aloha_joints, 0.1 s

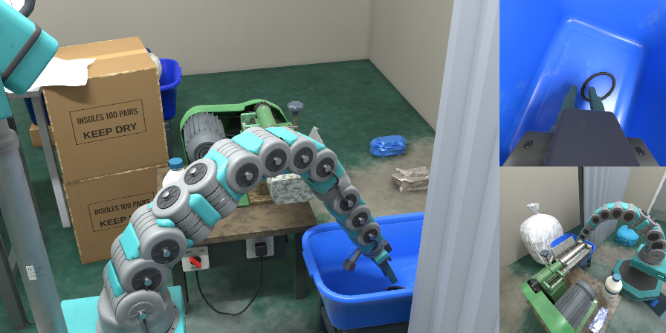R joints 75 20 -4 22 4 1 3, 270 -675 277, 12 -46 -88, -96 -27 0, 24. Torso joints 179. Camera -925 -144 1401, 85 -11 -51, -15 -99 -4
[1.306, 0.344, -0.071, 0.388, 0.075, 0.019, 0.061, 0.30, 0.179]

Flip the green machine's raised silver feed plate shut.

[1.241, 0.307, 0.003, 0.398, 0.015, 0.044, -0.030, 0.30, 0.179]
